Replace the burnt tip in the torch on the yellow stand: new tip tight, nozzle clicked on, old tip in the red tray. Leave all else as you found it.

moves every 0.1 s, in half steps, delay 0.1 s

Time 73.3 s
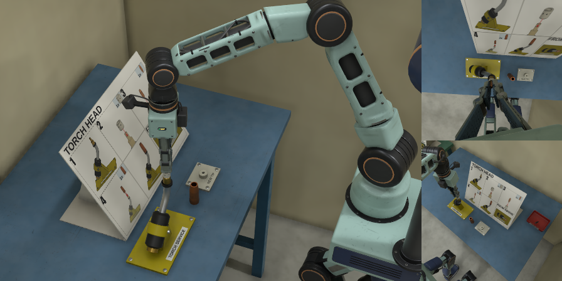C544 R476797538500600500503500600007e560704550

hold
R500500500500526500500
R500500500500570500500
R500500500500600500500
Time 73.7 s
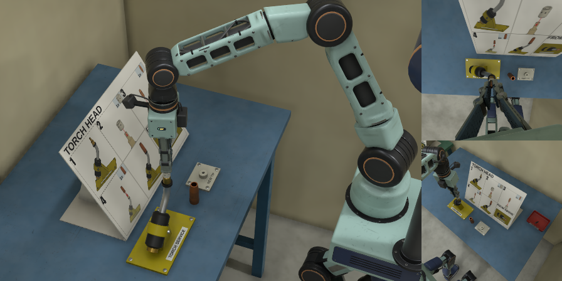C544 R476797538500600500517500598007e560704548

R500500500500610500500
R500500500499610498500
R500500500499612498500
R501500502500612500500
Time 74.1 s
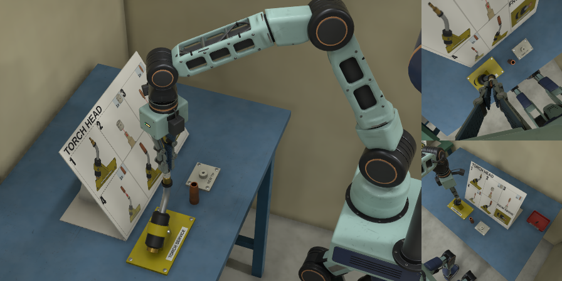C544 R476797538500600500589500546007e560703544

R501500502500612500500
R501500502499612498500
R501500502497612499500
R501500502498612501500
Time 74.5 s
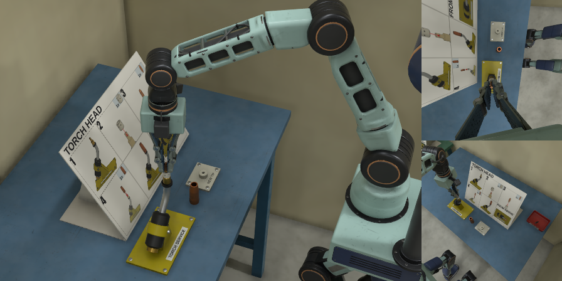C544 R475797538500600500596500474007e560702540

R503500501500610500500
R503500501499612498500
R503500501499612498500
R502500499499612498500
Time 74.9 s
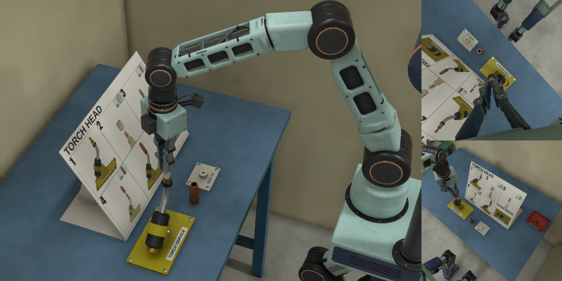C544 R475797538500600500546500411007e560702536

R502500499499612498500
R502500499499610498500
R504500499497612499500
R504500499497612499500
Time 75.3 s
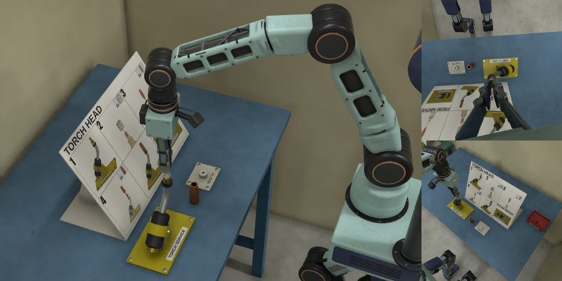C544 R475797538499600500464500407007e560702533

R503500497499612498500
R501498497499612498500
R501498497497610499500
R501498497497612499500
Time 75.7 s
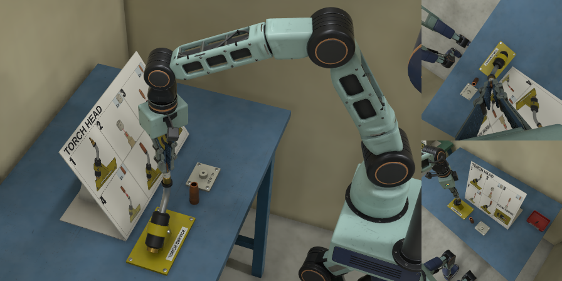C544 R475797538500600501403500474007e559702529

R500498496498612501500
R500498496500612500500
R500498496498610501500
R500498496498612501500
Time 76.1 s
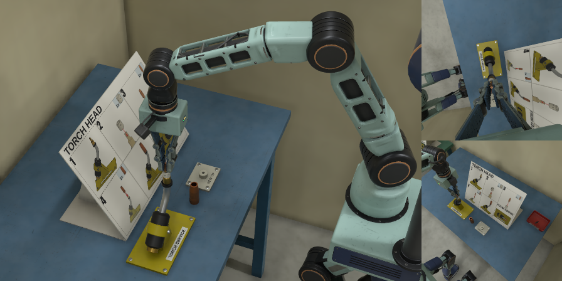C544 R475797538500600501411500546007e559702526

R499498496500612500500
R499498496500610500500
R499498496500610500500
R499498496498586501500
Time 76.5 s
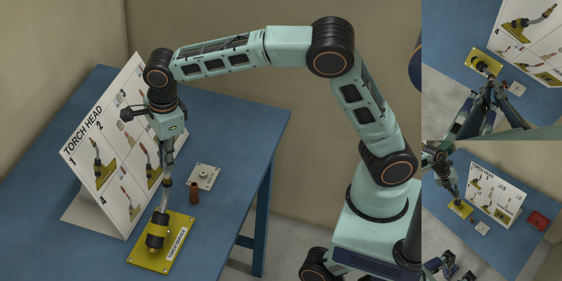C544 R476797538500600501484499599007e558703522

R499498496498544501500
hold
R499498498500500500500
hold
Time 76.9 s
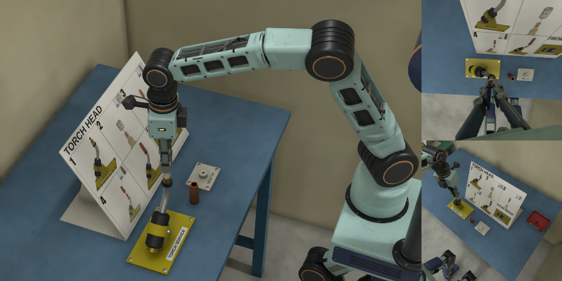C544 R476797538500600500504500600007e558703521

hold
R497498499500498500514
hold
R499500498
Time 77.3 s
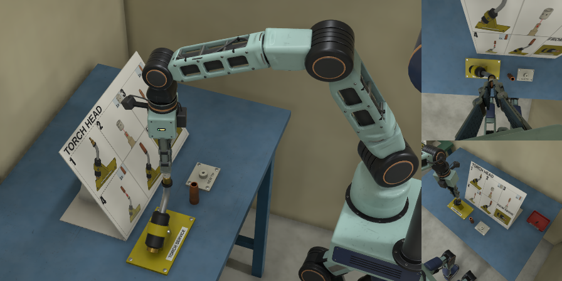C544 R475797538500600500503500600019e558703521

hold
R500500500500480500500
R500500500500442500500
R501500502500416500500
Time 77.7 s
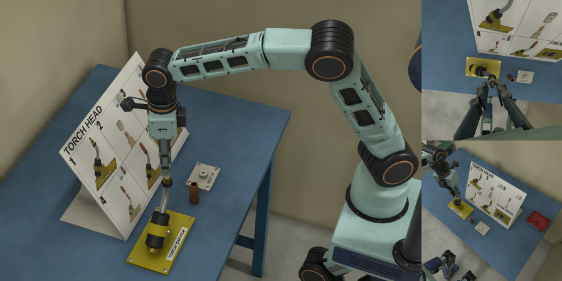C544 R475797538500600500483500599021e558703522

R501500502500408500500
R500500500500408500500
R500500500500406500500
R500500500500428500500
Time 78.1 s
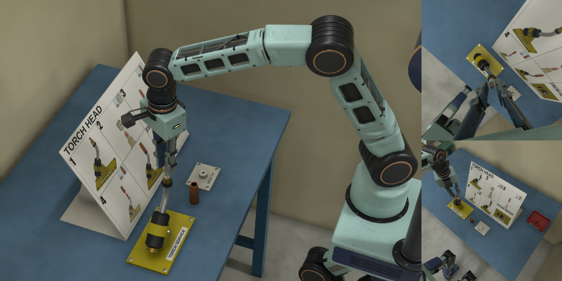C544 R475797538500600501424500565021e558702525

R500500500498466501500
hold
R501500502500500500500
hold
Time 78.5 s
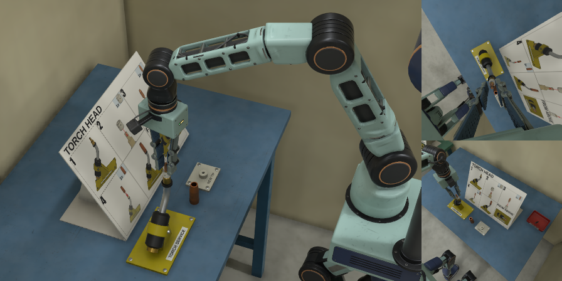C544 R475797538500600500415500552021e559702526

R500500500500500500479
hold
hold
hold
hold
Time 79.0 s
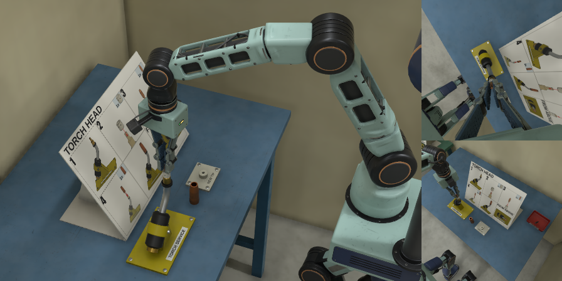C544 R475797538500600500415500552008e559702526

hold
hold
hold
R502500499500494500500
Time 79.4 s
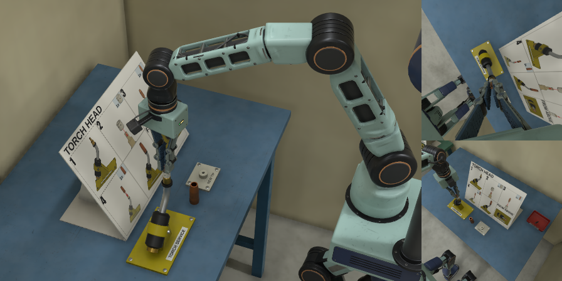C544 R475797538500600500415500552007e559702526

R502500499500484500500
R502500499500492500500
R502500499500516500500
R502500499500536500500
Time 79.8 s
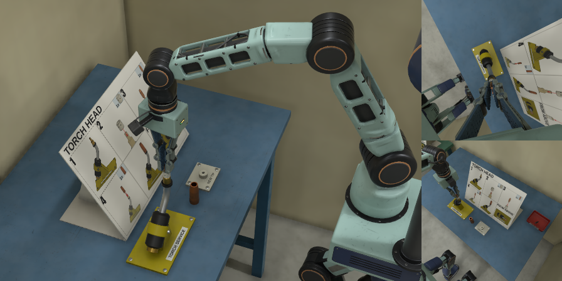C544 R475797538500600500413500549007e559702526

R502500499500542500500
R502500499500534500500
R502500499499520498500
hold
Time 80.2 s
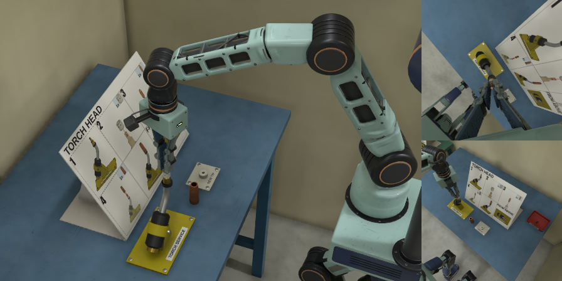C544 R475797538500600500427500569008e559702525

hold
R502500499500502500520
hold
hold
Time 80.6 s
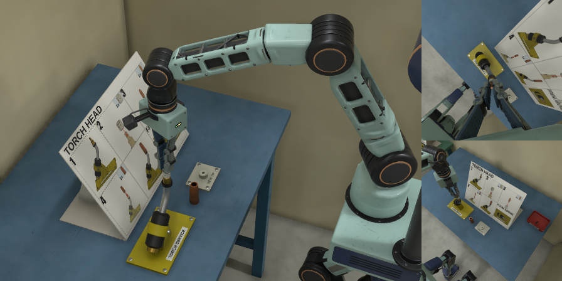C544 R476797538500600500428500569015e559702525

hold
R500496500
R500476500
R501454502
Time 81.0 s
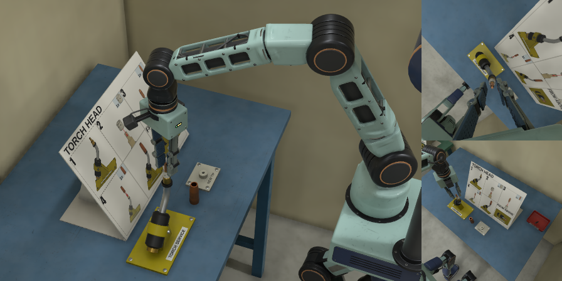C544 R476795538500600500428500570028e559702525

R503440507500502500500
R511442517500504500505
R522470534500508500500
R532506548500512500508
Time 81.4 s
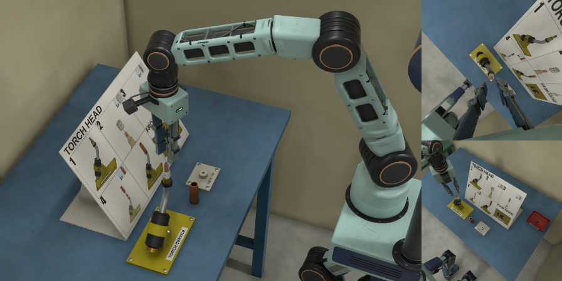C544 R477784541500600500430500571033e564700527

R536542554500516500500
R539570556500518500504
R534586549500518500500
R527592541502520499505
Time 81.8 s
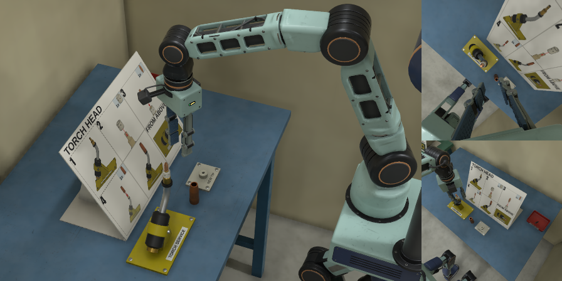C544 R486798553500600500441500580041e566699529

R521598532502520499500
R517600526500518500503e464518497
R514596518500516500500
R508584510500512500500
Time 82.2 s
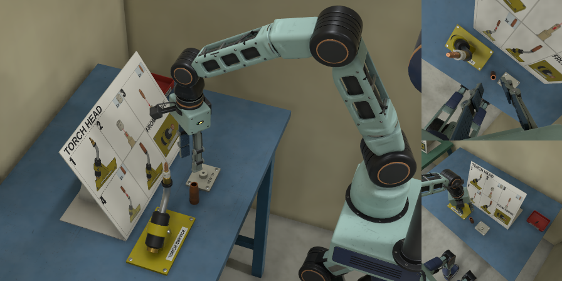C544 R490817559500600500451500587050e558703530

R504560505500508500500
R501538502
R500516500
hold
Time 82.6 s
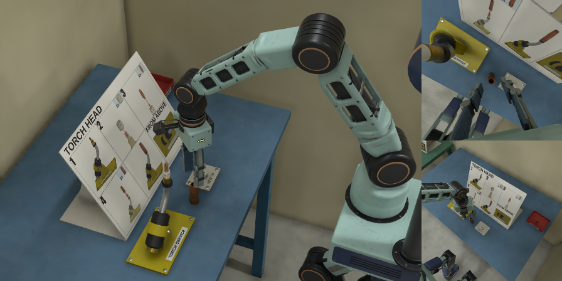C544 R491828560501600500456501590050e553705530

hold
hold
hold
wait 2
R500524500
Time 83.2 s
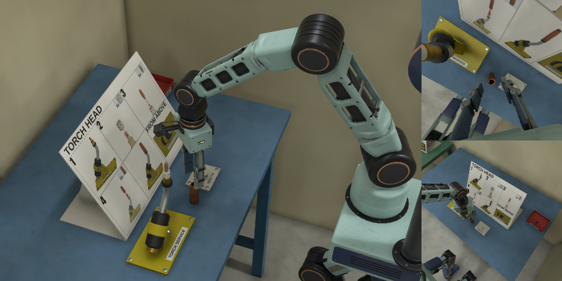C544 R490829560500600500455500590050e553705530

R500550500
R502568499
R502570499
R503556501
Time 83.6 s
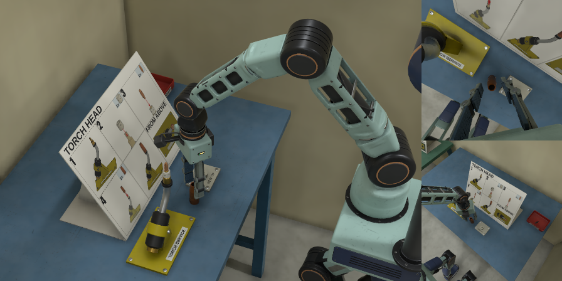C544 R491841560500600500455500589050e546710531

R502536499
R500516500
hold
R500500500
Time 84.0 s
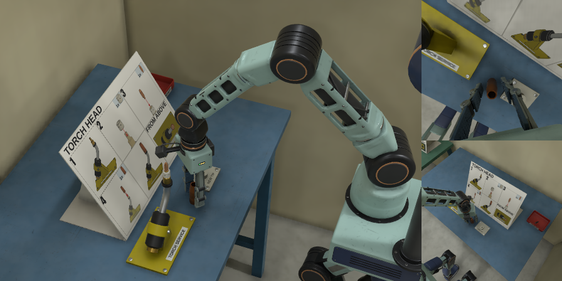C544 R491846560500600500455500589050e544712532

R500500500500500500460
R500500500500500500460
R500500500500500500460
R500500500500500500463
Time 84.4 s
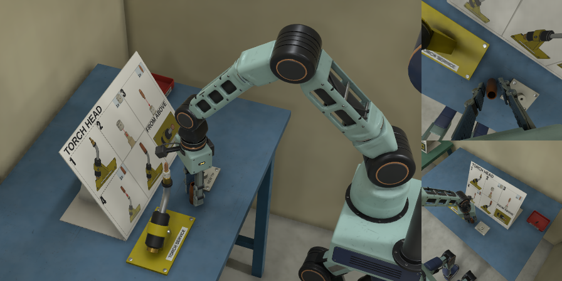C544 R491846560500600500455500589025e544712531

hold
hold
hold
hold
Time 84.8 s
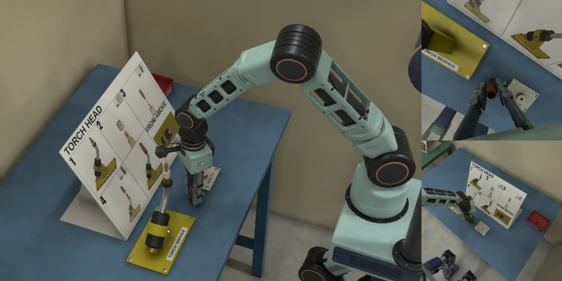C544 R491846560500600500455500589024e543712531

hold
hold
R500474500
R500446500500494500500
R499416498501478502500
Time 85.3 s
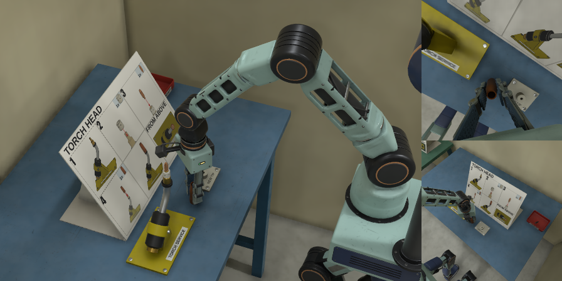C544 R491843560500600500455500589024e547710531

R497400497500458500500
R496392495500444500500
R495392493502436499500
R491394488502432499500
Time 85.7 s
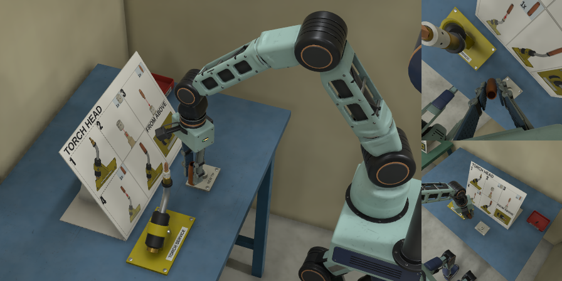C544 R490821559499600500428499569024e560702531

R488394485499430498500
R485396478499430498500
R480398471499432498500
R471406460500432500500
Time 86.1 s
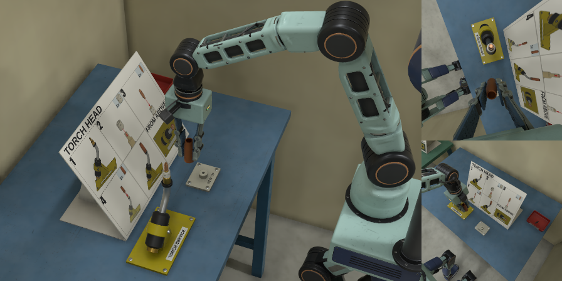C544 R487798555500600500403499524024e567698532

R466418451500434500500
R460440441500444500500
R456462438500456500500
R466486451499476498500
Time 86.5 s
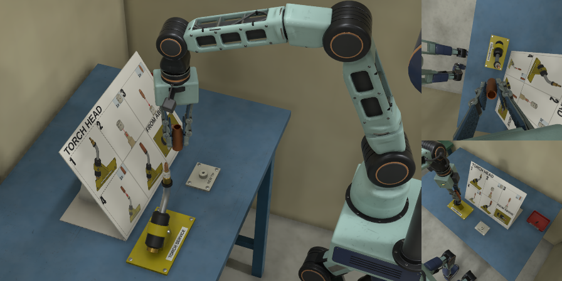C544 R478782542500600501403500475024e565699530

R477498468500492500500
R490502485498498501500
R499500496
hold
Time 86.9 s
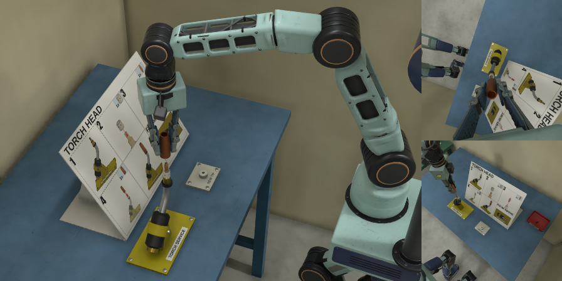C544 R475781538500600500404500471024e562701529

hold
hold
hold
hold
R500520500
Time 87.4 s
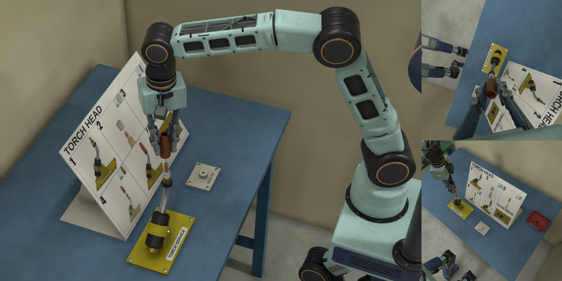C544 R475781538500600500404500472024e562701529

R500542500
R500556500
R501558502
R501550502
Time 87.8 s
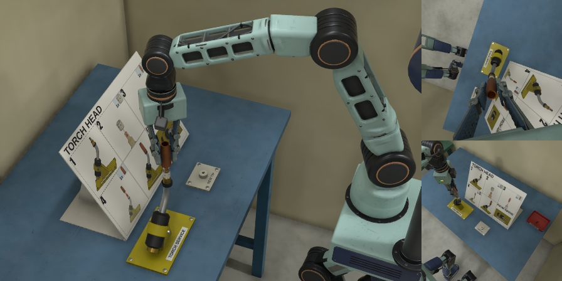C544 R475794538500600500404500472024e560702529

R500540500
R500534500
R500534500
R500532500
